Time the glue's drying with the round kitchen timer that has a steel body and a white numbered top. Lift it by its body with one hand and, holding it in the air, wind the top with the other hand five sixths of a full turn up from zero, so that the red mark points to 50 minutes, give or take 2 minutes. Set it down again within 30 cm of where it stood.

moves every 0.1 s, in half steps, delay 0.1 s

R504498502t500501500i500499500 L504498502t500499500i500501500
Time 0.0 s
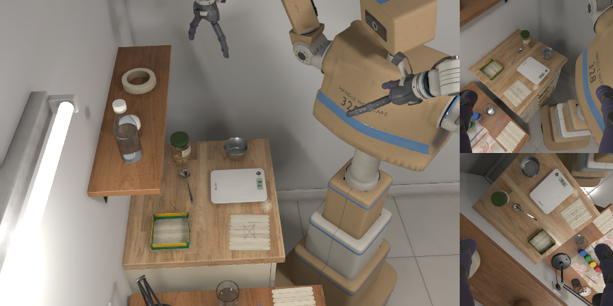C547 R480702557500600500574500433126t500426646i500574647e537655582 L583688473449567553572500569126t500575646i500426647e678668440

R498502498496498502500t500512500i500488500 L496498498504496497500t500488500i500512500
R491506491492492503500 L487500490509488489500i500512500
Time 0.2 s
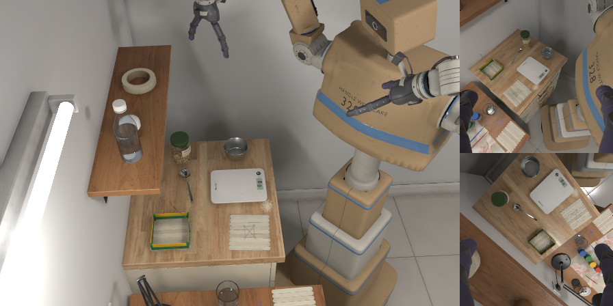C547 R480703556499600499574500433125t500429647i500570647e537655582 L583688472449567554571498570125t500571646i500429647e677668440

R480514479481484506500t500510499i500489499 L470502482519474478500t500489500i500511500
R467522470471478511500t500507499i500491499 L453506474530460467500t500493500i500511500
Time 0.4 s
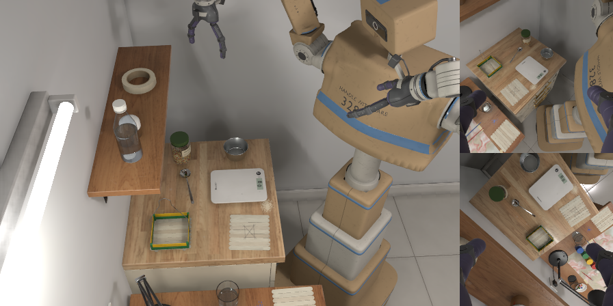C547 R478704555498600496577499436109t500437646i500562647e536655582 L581689471450568554567492574110t500564646i500437647e676668440

R460526463464472514500t500506500i500496500 L440512466541448459500t500494500i500510500
R457526456462466517500i500499500 L432514463548442453500t500495500i500504500
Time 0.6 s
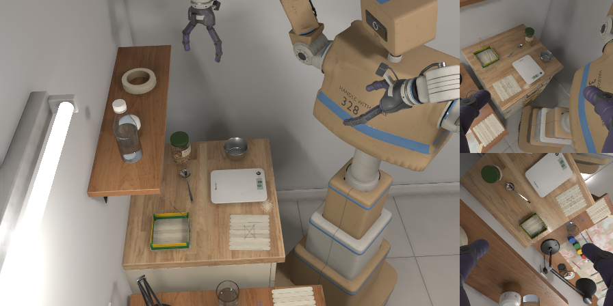C547 R473707549495598480584494446098t500442646i500557646e533657582 L573690466450567555546467583097t500558647i500445647e667668439

R459526457461462521500t500501501i500489501 L432516461550438452500t500494500i500503500
R461524459461460525500t500501500i500497500 L432518463552434452500t500499500i500510500
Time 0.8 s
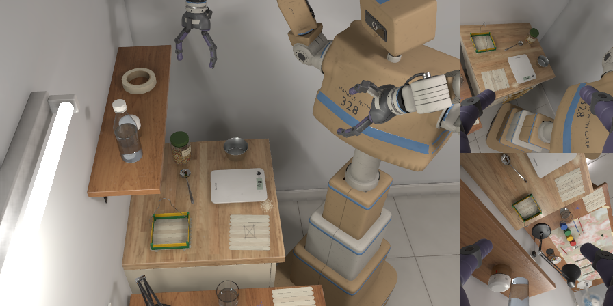C547 R468711544492594466591493460096t500443646i500556647e531658582 L565692462450566556519446582092t500555646i500446647e659670438

R464522461464458534500t500499500i500498500 L436520466556432452500t500499500i500502500
R466520464471456541500t500511500i500487500 L442522467556432454500t500501500i500501500
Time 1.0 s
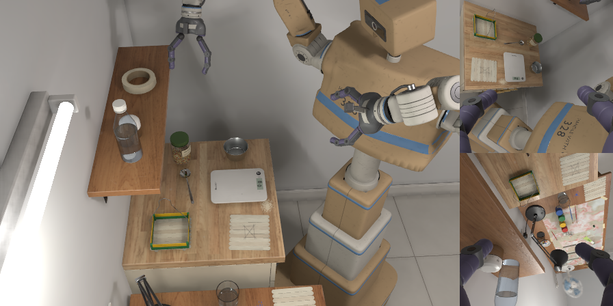C547 R464713540490589455596497471092t500443646i500552647e529659582 L559694459449565556496433574087t500554647i500451647e655671438

R468516466478452552500t500502500i500502500 L444526467558432455500t500498500i500496500
R470514468483450560500 L445526469558434457500
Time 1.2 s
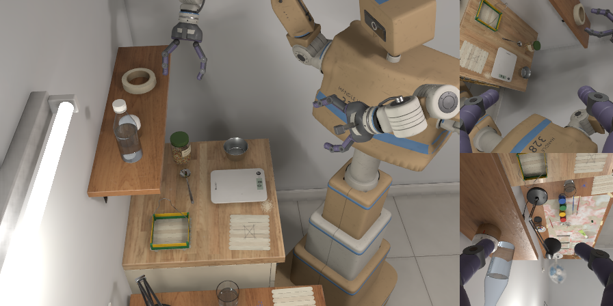C547 R459715535483580442599515492081t500449647i500546647e527660578 L551697455445561557461421547088t500554647i500449647e646676436

R469514472490450567500 L449528470560434457500
R471514474497450572500 L453528472562434457500
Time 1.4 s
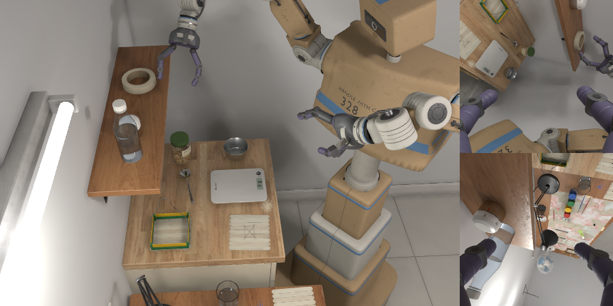C547 R456717532478574436594532505089t500446646i500552647e527660576 L546699452442559556444421525088t500553646i500448647e643678435

R473514477505452577500 L457530475561436459500
R474514479510454582500t500499500 L459530475563436459500
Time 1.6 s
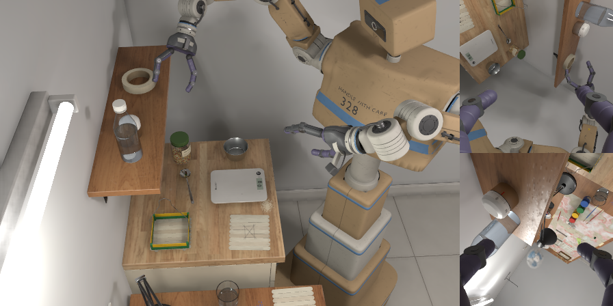C547 R451719529469565431574562525092t500446646i500554647e525662570 L539704448436555554428433483088t500553647i500448647e636685434

R476516481516456583500e488516464 L465532476563438459500
R476518481522458585500e486518464 L468532478563438459500
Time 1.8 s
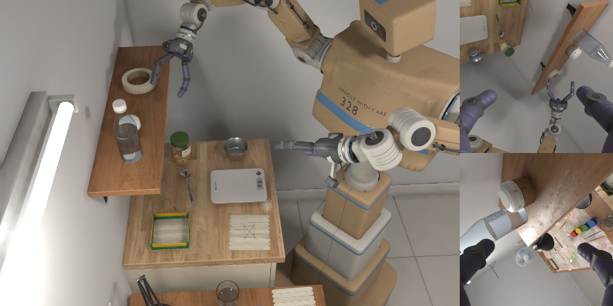C547 R448721527462558428547579539092t500445646i500554647e524664566 L534707445432552552426452452088t500553647i500448647e633689433

R476522481528460588500e485524458 L470534480565438460500
R476526483532462588500e483528460 L474534481567438460500
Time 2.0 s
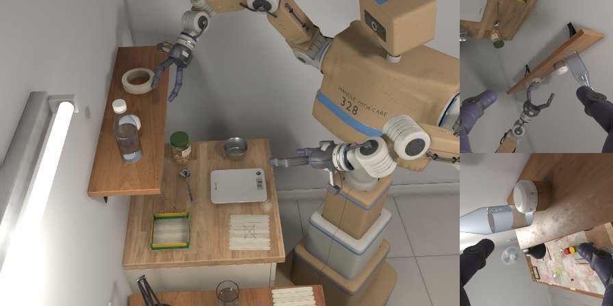C547 R445722525457553427522584549093t500445646i500554647e524664564 L531710444429551549432471432088t500553647i500448647e632691432

R476530483536466587500e483524474 L478536479567438462500
R478534483540470587500e479528471 L480536481567438462500
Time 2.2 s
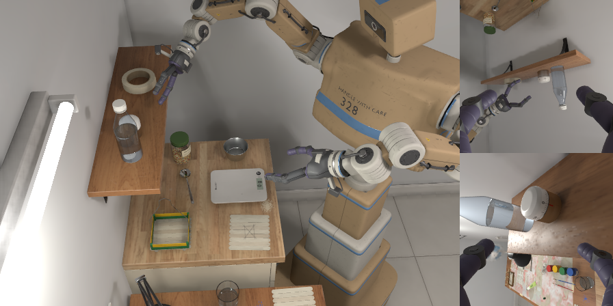C547 R441727522449546427480576562093t500445646i500554647e521668559 L527715440425550544453508412088t500553647i500448647e629698431

R482536484542472584500e478536463 L484532484565440466500
R484536486543476580500e475544461 L488532484562444467500
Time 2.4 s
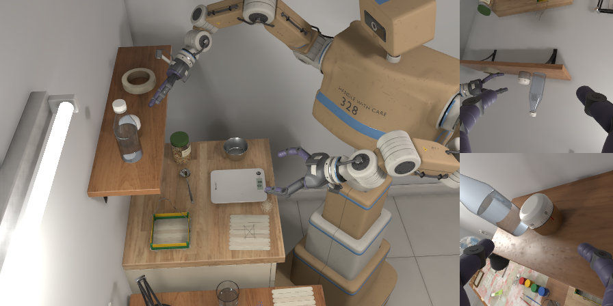C547 R438731521443540428452555569093t500445646i500554647e519671556 L524719438423550539476534409088t500553647i500448647e627702430

R485532488539480575500e476546463 L492530485558448471500
R489528491534486565500e478542467 L495524487549454476500
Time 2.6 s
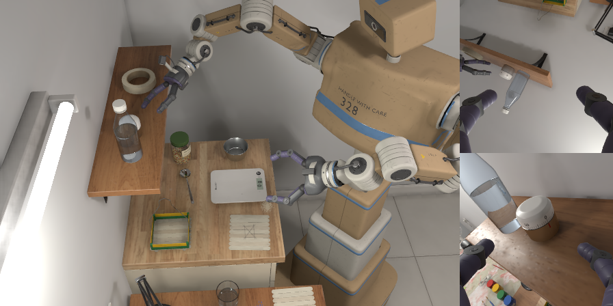C547 R436735519438534429435529570093t500445646i500554647e517676552 L523723436421551535498555417088t500553647i500448647e626706430

R495520495526490548500 L499516492536466482500
R500512498518494532500 L503508494526476489500
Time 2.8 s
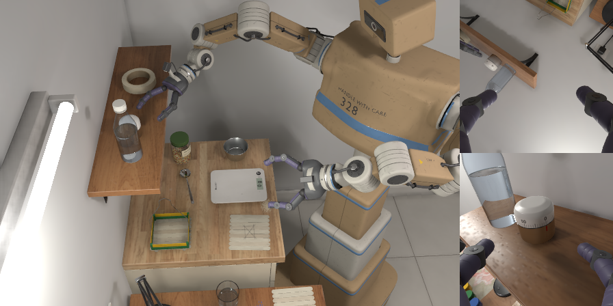C547 R435737518435529430429509570093t500445646i500554647e515679550 L522725435420551531514566426088t500553647i500448647e626708429

R502506500510496517500 L504504498513488495500
L506500501504496498500
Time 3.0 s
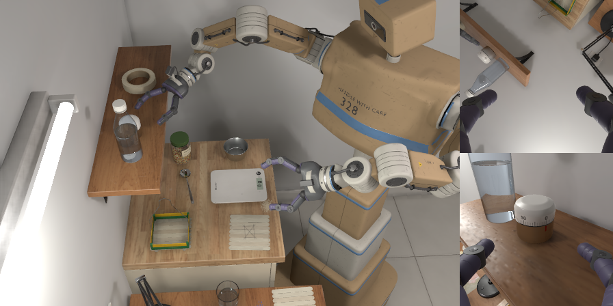C547 R434738518434528430427501569093t500445646i500554647e514681549 L522725434420552530519570431088t500553647i500448647e626709429

R504496500
hold
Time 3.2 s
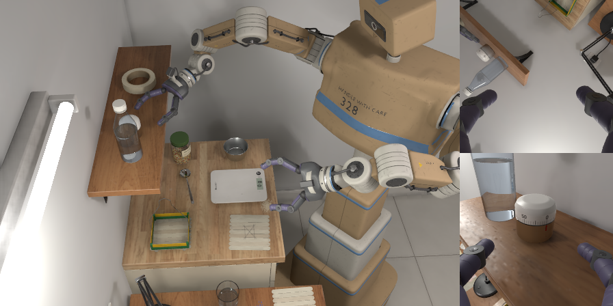C547 R434738518434528430427500569093t500445646i500554647e514681549 L522725434420552530519570431088t500553647i500448647e626709429

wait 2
R506496501
R508494501 L510498503
R510492503 L511496505
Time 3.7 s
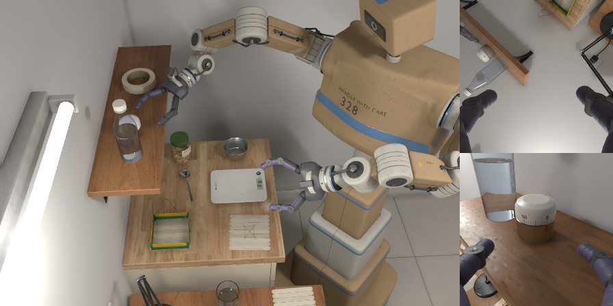C547 R435738518434528430427500569093t500445646i500554647e514681549 L522725434420552530519570431088t500553647i500448647e626709429

hold
hold
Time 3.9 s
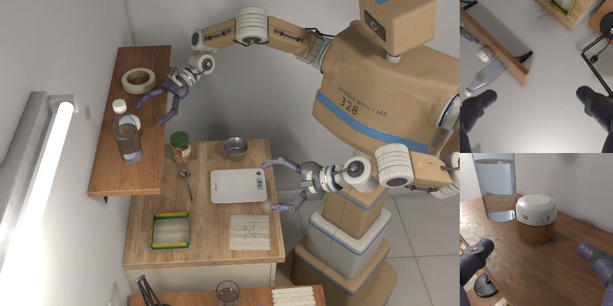C547 R435738518434528430427500569093t500445646i500554647e514680549 L522725435420552530519570431088t500553647i500448647e626709429

hold
R493502489t500505500i500496500
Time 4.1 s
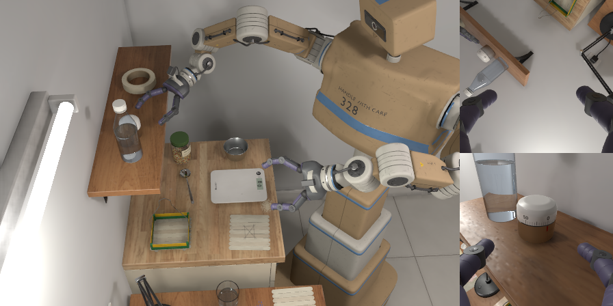C547 R435738518434528430427500569093t500445646i500554647e514680549 L523725435420552530519570431088t500553647i500448647e626709429

R481508475
R470512464
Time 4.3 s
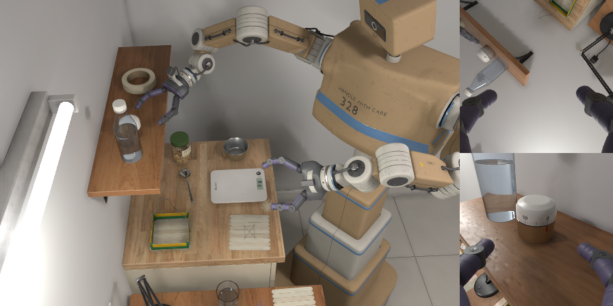C547 R434738517434528430427500568089t500447646i500553647e514682547 L522725435420552530519570431088t500553647i500448647e626709429

R465514459t500502500i500496500
R467512460500502502500i500496500
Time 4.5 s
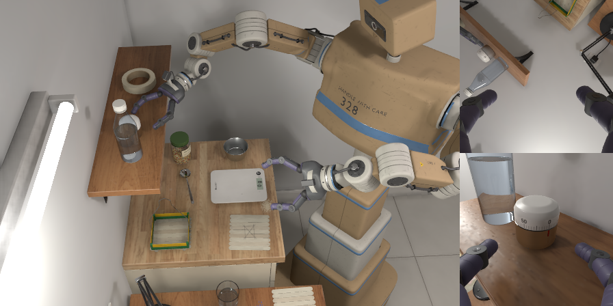C547 R429740512435528430427500568085t500450646i500551647e513685545 L522725435420552530519570431088t500553647i500448647e626709429

R470510464t500501500i500496500
R479506475t500503500e496528481
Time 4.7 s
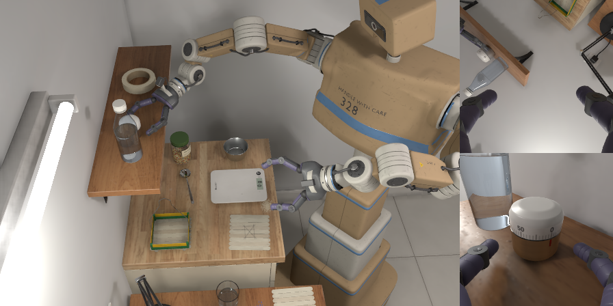C547 R425742508434527430427500569081t500450646i500548647e513688544 L522725435420552530519570431088t500553647i500448647e626709429

R490504485t500501500i500497500e498524482
R499500492t500509500i500486499
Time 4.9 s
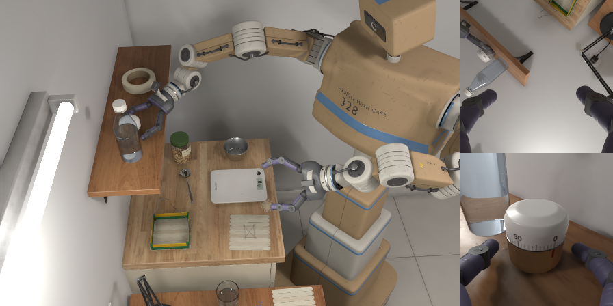C547 R423743505434527430427500569078t500452646i500547647e512690542 L522725435420552530519570431088t500553647i500448647e626710429

R502496498t500502500i500496500
Rt500510499i500487498
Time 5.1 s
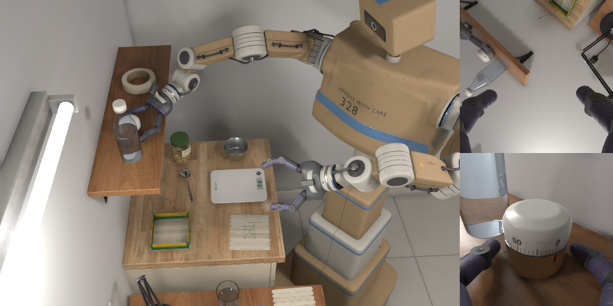C547 R422743505434527430427500569068t500456646i500540647e512690541 L522725435420552530519570431088t500553647i500448647e627709429

Rt500497500i500507500
hold
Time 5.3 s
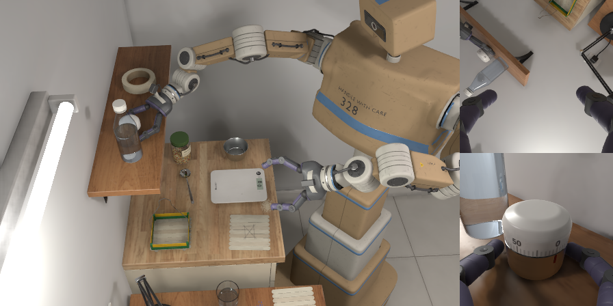C547 R422743505434527430428500569061t500459646i500537646e512690541 L522725435420552530519570431088t500553647i500448647e627709429

Ri500510501
Ri500504500
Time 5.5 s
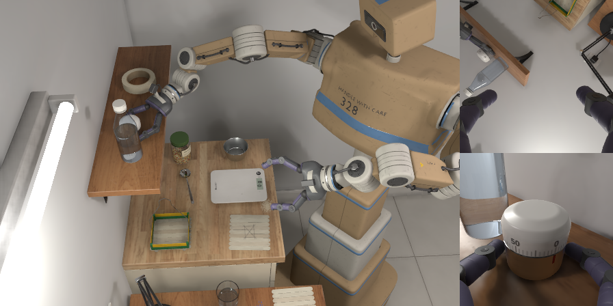C547 R422743505434527430428500569072t500455646i500543647e513690541 L522725435420552530519570431088t500553647i500448647e626709429

Rt500504500i500495500
Ri500495500
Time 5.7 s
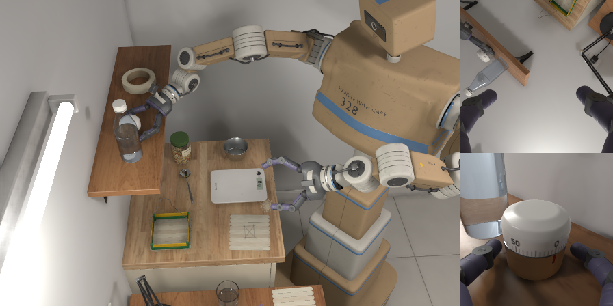C547 R422743505434527430428500569074t500454646i500545647e513690541 L522725435420552530519570431088t500553647i500448647e626709429

Rt500504500i500495500
Rt500504500i500495500
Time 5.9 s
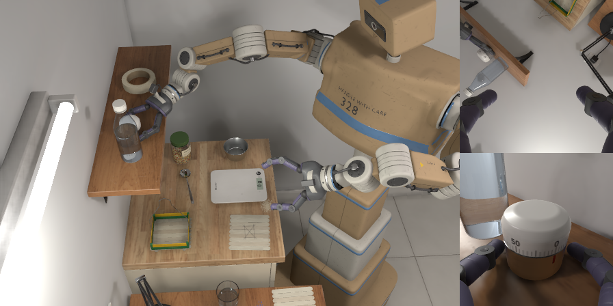C547 R422743505434527430428500569067t500458646i500541647e513690541 L522725435420552530519570431088t500553647i500448647e626709429

Rt500504500i500495500
Rt500505500i500495500
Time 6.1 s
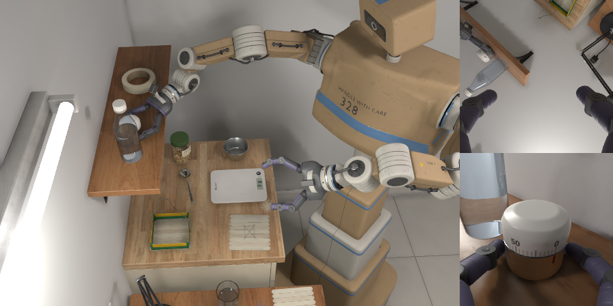C547 R422743505434527430428500569062t500460646i500538647e513690541 L522725435420552530519570431088t500553647i500448647e626709429

Rt500500499i500495500
Ri500499500
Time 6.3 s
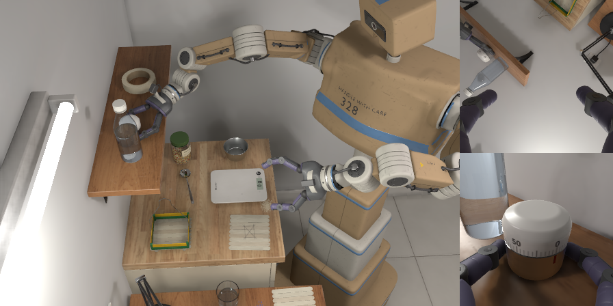C547 R422743505434527430428500569059t500461646i500537647e513690541 L522725434420552530519570431088t500553647i500448647e626709429

Rt500508499i500488498
Rt500519497i500476494
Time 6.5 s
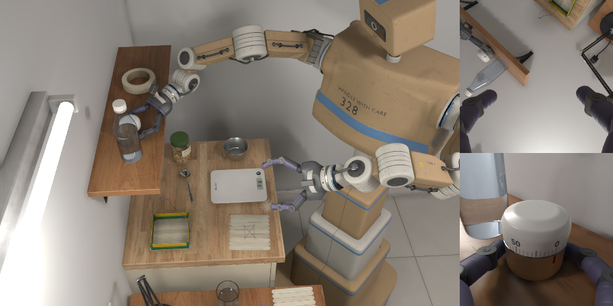C547 R422743505434527430428500569058t500460646i500535647e513690541 L522725435420552530519570431088t500553647i500448647e626709429

Rt500526494i500466489
hold
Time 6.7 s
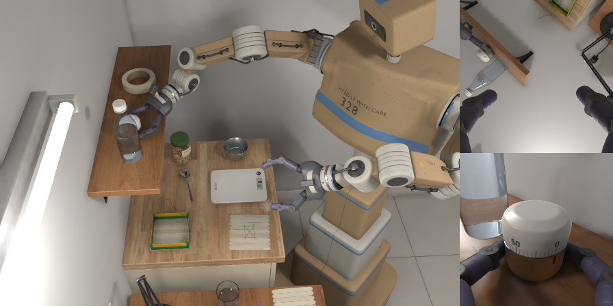C547 R422743505434527430428500569055t500463646i500535646e513690541 L522725435420552530519570431088t500553647i500448647e626709429

Rt500526493i500465488
hold
Rt500525494
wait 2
R504486502
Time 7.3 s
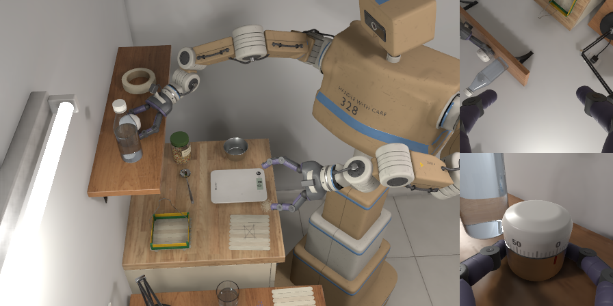C547 R422743505434527430428500569055t500463646i500535646e513690541 L522725435420552530519570431088t500553647i500448647e626709429

R506474503500500498500
R515456508501500494500
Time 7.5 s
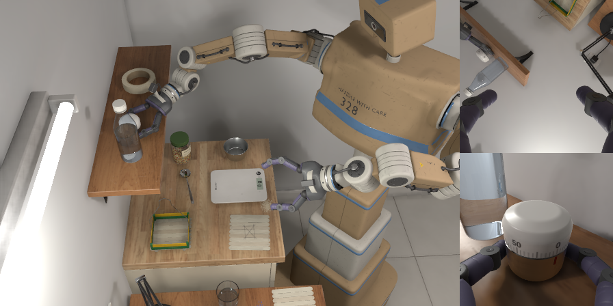C547 R422741505434528430428500569055t500463646i500535646e513689542 L522725435420552530519570431088t500553647i500448647e626709429

R531446514499500488500
R558452521499500476500 L506500503504496500500
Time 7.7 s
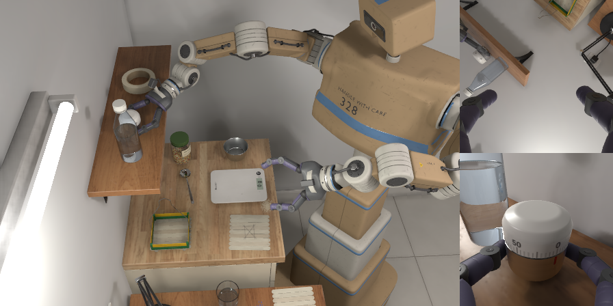C547 R425736506435530430428503569055t500463646i500535646e516685542 L522725435420552530519570431088t500553647i500448647e627709429

R584470522500498464500e539448513 L504504502508492497500
R603478498506488466500e544454505 L500510502513486494500
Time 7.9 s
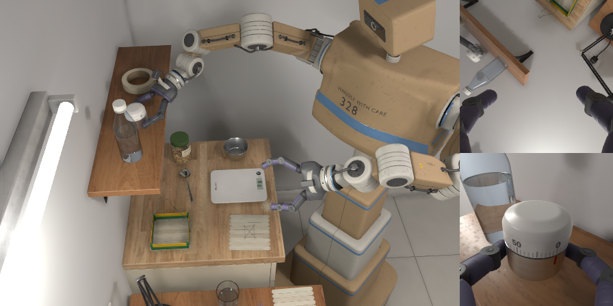C547 R433733509439538430429513569055t500464646i500535646e520679544 L522726434420552529522572434088t500553647i500448647e626710428

R609484469515476476500e543468491 L498514504519482492500
R601492434524462489500e539488477 L494518503526476489500
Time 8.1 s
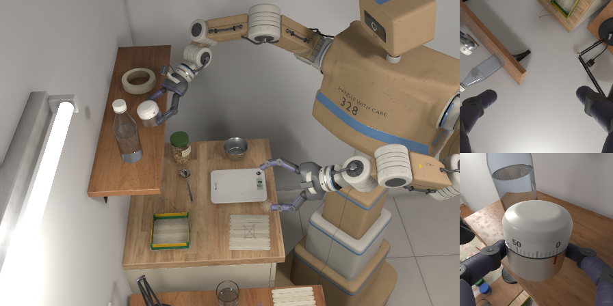C547 R444732506449547428425516564055t500464646i500535646e526674543 L521727435419552527528575440088t500553647i500448647e626712429

R586500410528454501500e529500475 L492522501530472488500
R573508394529448514500e519508476 L492524501534468488500
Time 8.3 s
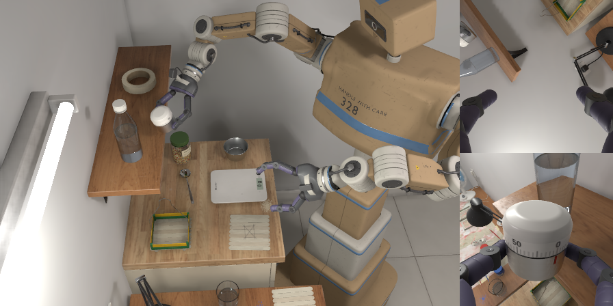C547 R452732499458553426418512556055t500464646i500535646e528674541 L520729435419553526535578449088t500553647i500448647e625713429

R563514393526448521500e508520471 L494524503536466488500
R557522394523446525500e498534466 L496522503536464486500
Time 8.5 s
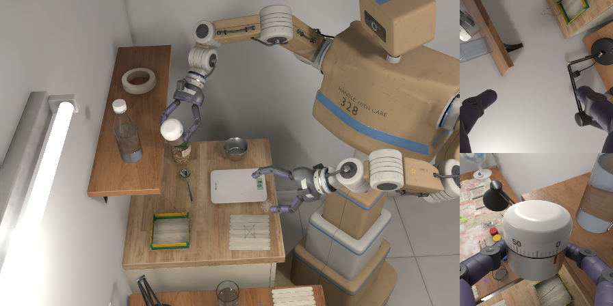C547 R459734487469558425408502539055t500464646i500535646e531674539 L519732434419554523544582465088t500553647i500448647e624715429

R553526400519446526500 L495520505536466488500
R552532406515448526500 L495522505536466488500
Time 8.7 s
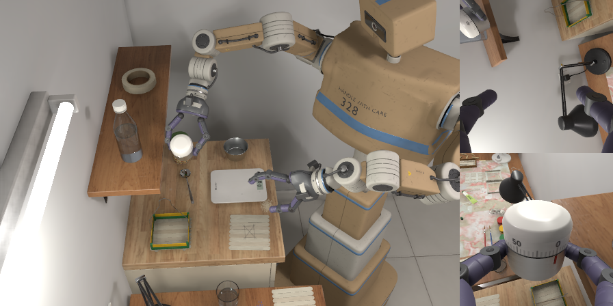C547 R466738473480563425402488515055t500464646i500535646e531680533 L518736435419555519554583486088t500553647i500448647e623719430

R553538410511446526500 L497522506536464488500
R554538420507448525500 L499520506535464490500
